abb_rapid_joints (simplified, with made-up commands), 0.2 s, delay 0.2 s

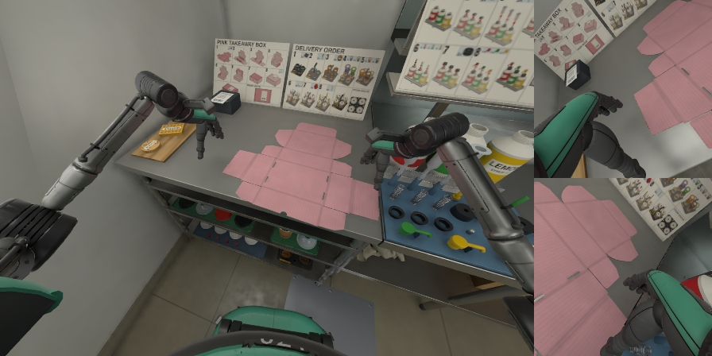R joints 35 38 -19 106 36 -88 24, 535 -249 88, -10 0 -99, 99 3 -10, 96, tips 15 -12 123, 21 106 124, 4 106 125, -13 107 122, -28 104 102. L joints 49 46 -30 102 50 -84 19, 558 251 135, -7 1 -100, -98 20 7, 96, tips 15 12 123, 21 -106 124, 4 -106 125, -13 -107 122, -28 -104 102. Torso joints 254. Base. Head 7 42. Camera 127 17 485, 66 8 -75, 12 -99 -1
T_ROB_R: MoveAbsJ [34.7,38.4,-19.1,106.3,35.7,-88.3,23.7], v10, fine, tool0;
T_ROB_R: g_MoveTo 96.0;
T_ROB_R: Set_thumb [15.1,-12.1,123.0];
T_ROB_R: Set_index [21.1,105.7,124.2];
T_ROB_R: Set_middle [4.0,106.4,125.3];
T_ROB_R: Set_ring [-12.5,106.8,121.6];
T_ROB_R: Set_little [-28.2,104.4,102.2];
T_ROB_L: MoveAbsJ [48.9,45.9,-30.1,102.1,49.7,-83.8,19.0], v10, fine, tool0;
T_ROB_L: g_MoveTo 96.0;
T_ROB_L: Set_thumb [15.0,12.0,123.1];
T_ROB_L: Set_index [21.1,-105.7,124.2];
T_ROB_L: Set_middle [4.0,-106.2,125.3];
T_ROB_L: Set_ring [-12.5,-106.9,121.5];
T_ROB_L: Set_little [-28.1,-104.4,102.2];
Set_torso [254.0];
Set_base [0.0,0.0,0.0];
Set_head [6.9,42.0];

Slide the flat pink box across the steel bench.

T_ROB_R: MoveAbsJ [33.1,38.0,-19.7,104.0,34.6,-84.7,22.9], v80, fine, tool0;
T_ROB_R: Set_thumb [14.9,-12.0,123.1];
T_ROB_R: Set_index [21.1,105.6,124.3];
T_ROB_R: Set_middle [3.9,106.3,125.3];
T_ROB_R: Set_ring [-12.6,106.7,121.6];
T_ROB_R: Set_little [-28.2,104.3,102.2];
T_ROB_L: MoveAbsJ [57.3,30.8,-38.7,84.5,43.4,-79.6,14.3], v400, fine, tool0;
